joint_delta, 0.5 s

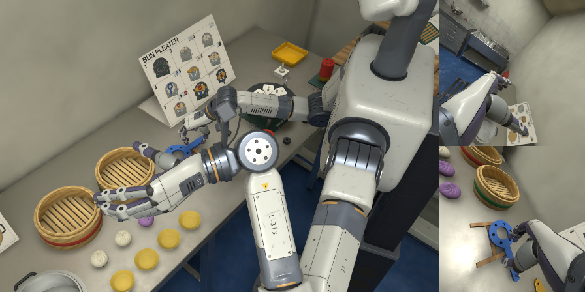R joints 13 13 -21 91 14 -62 2, 562 -141 82, 1 -2 -100, 95 32 0, 43, tips 15 18 124, 23 76 125, 6 76 125, -10 40 66, -21 39 60. L joints -2 74 46 140 36 -96 135, 438 474 667, 97 -4 -22, -3 -100 4, 96, tips 15 12 123, 21 -106 124, 4 -106 125, -13 -107 122, -28 -104 102. Torso joints 888. Base. Camera 158 839 1220, 20 -64 -74, -94 -35 4

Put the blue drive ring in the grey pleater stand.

R543494450407518564531501t500500500i500500500m500500500r500500500l500500500 L500499501500500501499500 B500500500
